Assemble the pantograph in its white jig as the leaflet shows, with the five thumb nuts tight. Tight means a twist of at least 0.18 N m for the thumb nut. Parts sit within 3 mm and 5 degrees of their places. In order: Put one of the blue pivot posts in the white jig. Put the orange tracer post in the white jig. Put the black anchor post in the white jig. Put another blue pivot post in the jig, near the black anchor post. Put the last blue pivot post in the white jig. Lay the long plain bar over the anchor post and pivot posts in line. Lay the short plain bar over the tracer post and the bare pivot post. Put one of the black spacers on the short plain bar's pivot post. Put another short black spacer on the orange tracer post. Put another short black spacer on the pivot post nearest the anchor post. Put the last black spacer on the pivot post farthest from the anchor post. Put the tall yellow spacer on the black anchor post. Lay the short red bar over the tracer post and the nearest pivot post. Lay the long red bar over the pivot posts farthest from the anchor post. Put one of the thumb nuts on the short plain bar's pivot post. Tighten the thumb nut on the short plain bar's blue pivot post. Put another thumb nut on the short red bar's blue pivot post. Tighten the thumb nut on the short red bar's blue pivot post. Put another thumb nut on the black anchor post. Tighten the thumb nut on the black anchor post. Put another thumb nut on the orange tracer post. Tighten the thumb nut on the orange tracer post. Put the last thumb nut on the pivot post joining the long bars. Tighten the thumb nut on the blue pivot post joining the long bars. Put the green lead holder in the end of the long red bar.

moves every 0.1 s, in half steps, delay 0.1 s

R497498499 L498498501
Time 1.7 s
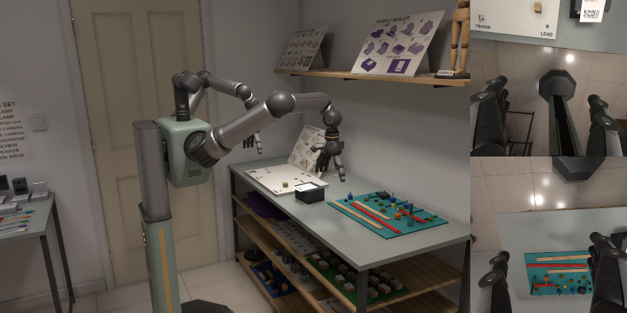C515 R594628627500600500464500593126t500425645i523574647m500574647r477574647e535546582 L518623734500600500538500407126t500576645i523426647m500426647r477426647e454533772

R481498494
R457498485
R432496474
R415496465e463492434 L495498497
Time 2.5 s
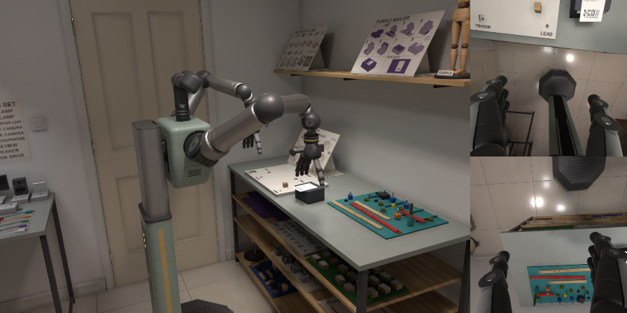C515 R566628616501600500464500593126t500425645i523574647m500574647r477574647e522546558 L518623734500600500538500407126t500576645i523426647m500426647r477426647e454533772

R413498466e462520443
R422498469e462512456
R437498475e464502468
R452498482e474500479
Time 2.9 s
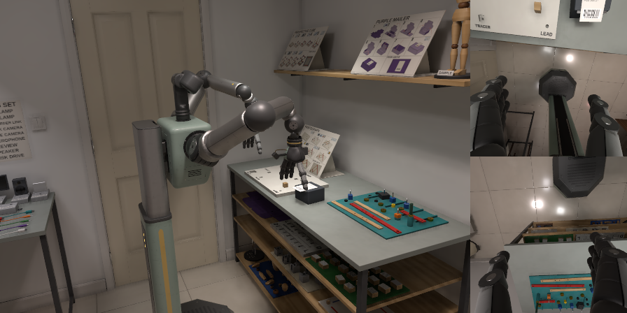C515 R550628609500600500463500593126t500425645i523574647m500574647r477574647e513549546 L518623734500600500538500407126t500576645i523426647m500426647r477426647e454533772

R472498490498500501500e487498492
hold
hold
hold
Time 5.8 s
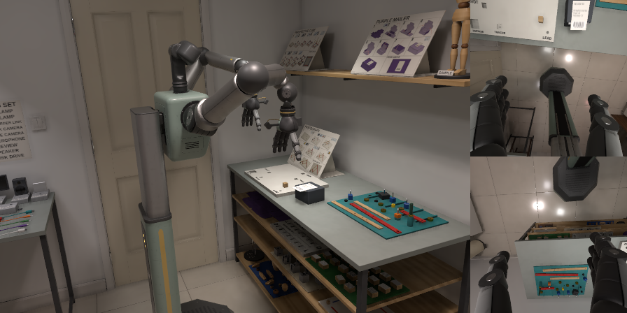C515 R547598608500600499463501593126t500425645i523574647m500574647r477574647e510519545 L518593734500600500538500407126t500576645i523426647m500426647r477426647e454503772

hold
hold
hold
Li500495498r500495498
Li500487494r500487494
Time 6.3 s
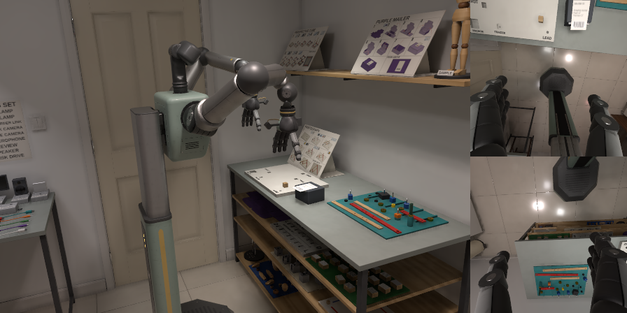C515 R546597608500600500463500593126t500425645i523574647m500574647r477574647e510519545 L518593734500600500538500407126t500576645i523426647m500426647r477426647e454503772

Li500477487r500477487
hold
Li500484489r500484489
Li500490492r500490492
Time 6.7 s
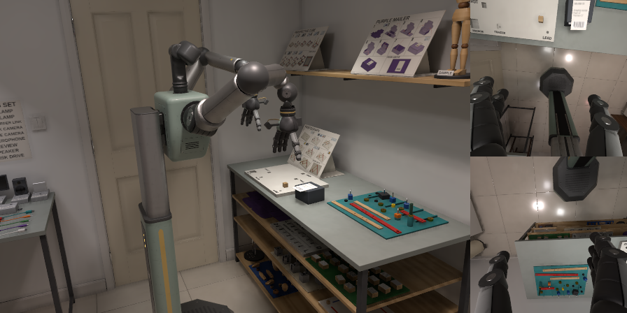C515 R547597608500600500463500593126t500425645i523574647m500574647r477574647e510519545 L518593734500600500538500407126t500576645i523405635m500426647r477405635e454503772

Li500494495r500494495
hold
hold
B502501495
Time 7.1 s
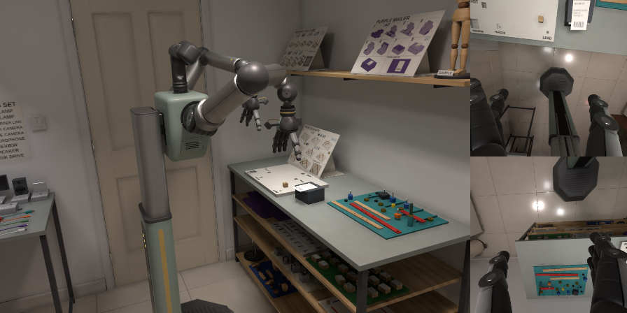C515 R547597608500600500463500593126t500425645i523574647m500574647r477574647e510519545 L518593734500600500538500407126t500576645i523398629m500426647r477398629e454503772

B504503486
B508506475
B511508465
B514510456
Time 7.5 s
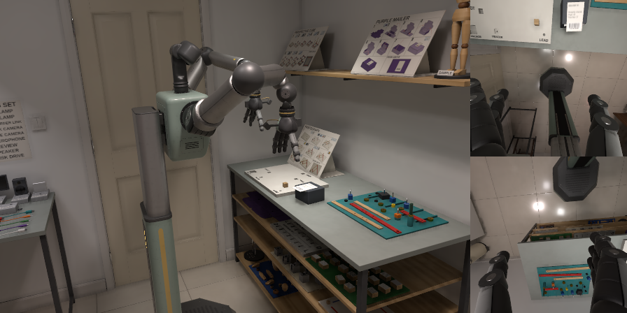C515 R545597603500600500470500595126t500425645i523574647m500574647r477574647e505519542 L525593731500600500531500405126t500576645i523397629m500426647r477397629e464503773

B517511447
B519513440
B521514433
B523515427
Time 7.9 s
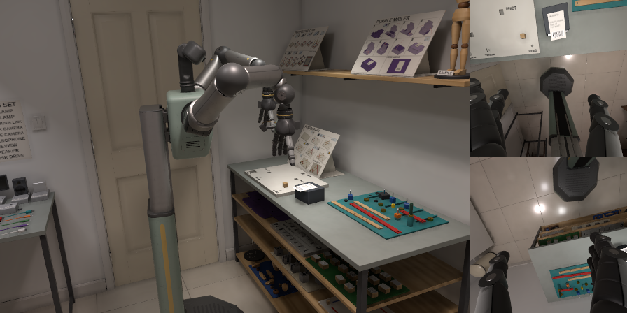C515 R540597591500600499487501599126t500425645i523574647m500574647r477574647e489519538 L543593720500600500514500401126t500576645i523397629m500426647r477397629e491503772

B524515425
B526516421
B526517419
B526517418
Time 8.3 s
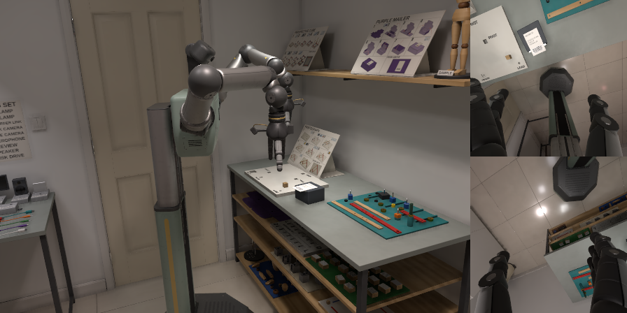C515 R530597576500600500511500599126t500425645i523574647m500574647r477574647e469519537 L563593701500600500491500400126t500576645i523397629m500426647r477397629e524503764

B525516421
B524516424
B523515427
B522514432
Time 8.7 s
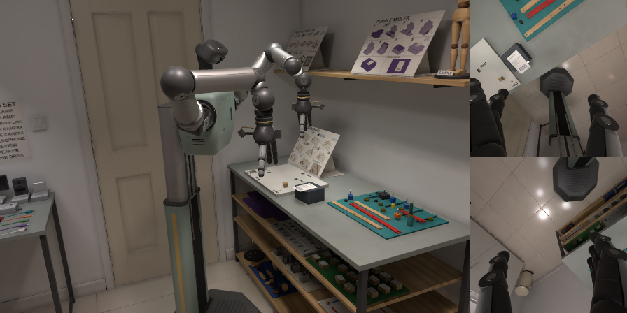C515 R517597564500600500533500594126t500425645i523574647m500574647r477574647e448519540 L578593678500600500468500405126t500576645i523397629m500426647r477397629e554503748

B520513439
B517512446
B514510454
R497498503 B511508464
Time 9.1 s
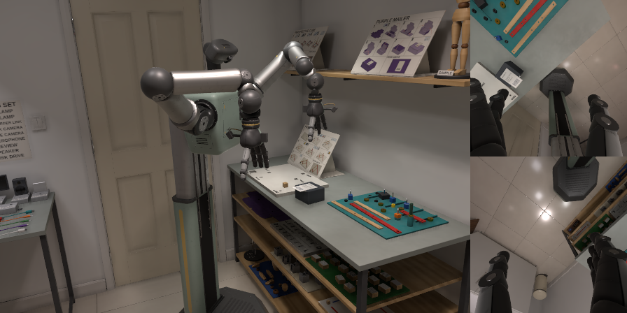C515 R507597558500600500548500588126t500425645i523574647m500574647r477574647e434519545 L586593660500600500453500412126t500576645i523397629m500426647r477397629e573503733

B508506473
B505503484
hold
hold
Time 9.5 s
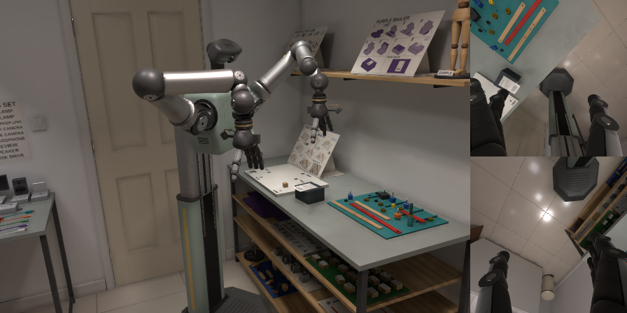C515 R502597556500600500553500585126t500425645i523574647m500574647r477574647e430519547 L587593654500600500448500415126t500576645i523397629m500426647r477397629e579503727

hold
hold
hold
L502502506500498500500
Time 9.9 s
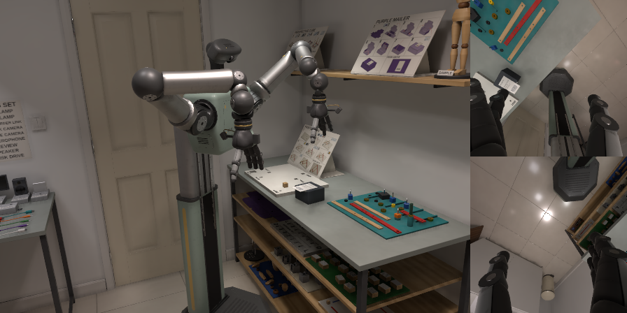C515 R502597556500600500553500585126t500425645i523574647m500574647r477574647e430519547 L587593654500600500448500414126t500576645i523397629m500426647r477397629e579503728

L512516517500488500500t500496500m500504500
L523530530500476500500t500493500m500507500
L532540538500468500500t500490500m500510500
L535544543500464500500t500489500m500511500
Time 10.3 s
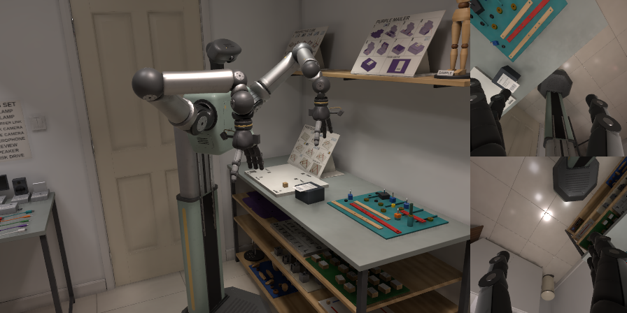C515 R502597556500600500553500585126t500425645i523574647m500574647r477574647e430519547 L592599659500600500462500408119t500569645i523397629m500433647r477397629e582507731

L536546545499462498500t500491500m500511500
L535546543499462498500t500492500m500511500
L535544541500464500500t500494500m500511500
L535544541500464500500t500494500m500511500
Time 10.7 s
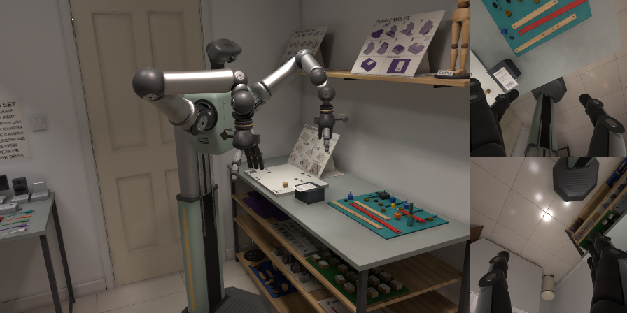C515 R502597556500600500553500585126t500425645i523574647m500574647r477574647e430519547 L599608667500600500486500401098t500560646i523397629m500445647r477397629e585513737

L535546543501464497500t500494499m500511500e511528522
L535546543501464497500t500493499m500511500e509526520
L537544541500462500500t500492499m500511500e511530520
L537544541500462500500t500491500m500512500
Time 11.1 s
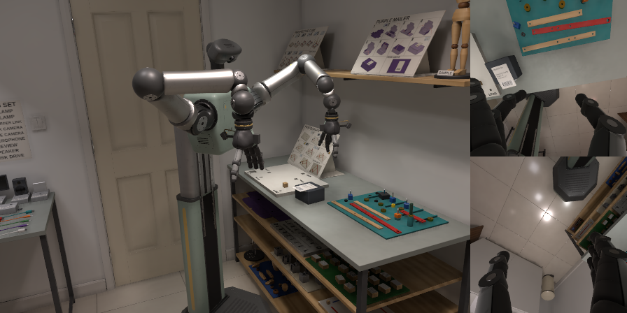C515 R502597556500600500553500585126t500425645i523574647m500574647r477574647e430519547 L608619677500600501517501401076t500552645i523397629m500459647r477397629e588522744

L535546541499464498500t500491500m500512500e514546525
L535546543499464498500t500491500m500512500e513552527
L535544541500464500500t500491500m500505500
L537544541500464500500t500491500m500506500
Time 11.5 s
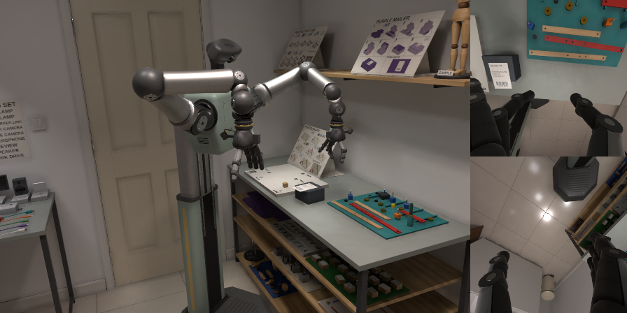C515 R502597556500600500553500585126t500425645i523574647m500574647r477574647e430519547 L615629685500600501540501408056t500544645i523397629m500471647r477397629e590529748

L537544541500464500500t500490500
L535546541500462500500t500489500e507546521
L535546541501462497500t500488500e506546519
L535548541501464497500t500495499i500501501m500509498r500501501
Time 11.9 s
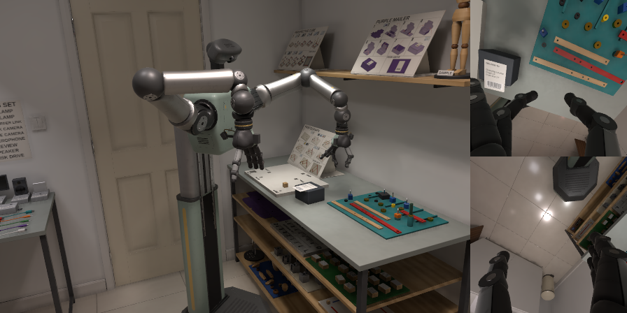C515 R502597556500600500553501585126t500425645i523574647m500574647r477574647e430519547 L624640695500600501567501426040t500532645i523397629m500475647r477397629e592540754

L536548539500464500500t500499500i500500499m500500499r500500499
L536548539500464500500t500498500m500499500e505542509
L535550541499462498500t500497500i500499499r500499499
L535552541499464498500i500496497r500496497
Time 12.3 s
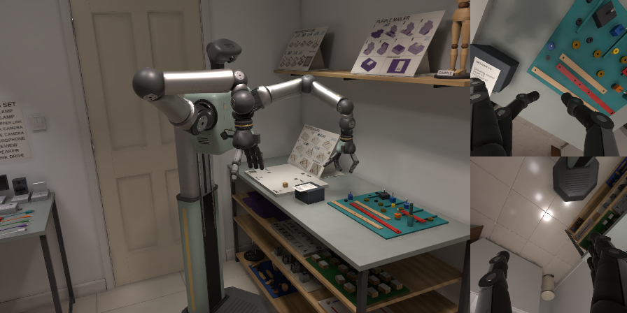C515 R503597556500600500553501585126t500425645i523574647m500574647r477574647e430519547 L632651703499600501585501447036t500529645i523400632m500476646r477400632e592548756

L537554541499464498500i500496496r500496496e504538501
L537560541500464500500i500498498r500498498e507544496
L533566537500466500500e508542493
L530568532500468500500
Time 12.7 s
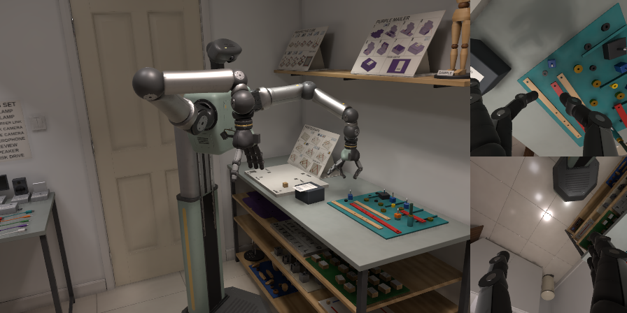C515 R503597556500600499553501585126t500425645i523574647m500574647r477574647e430519547 L640665712499600501596502471034t500527645i523397629m500475647r477397629e593557756

L518560522499480498500
L508546510499490498500
L499524504
hold
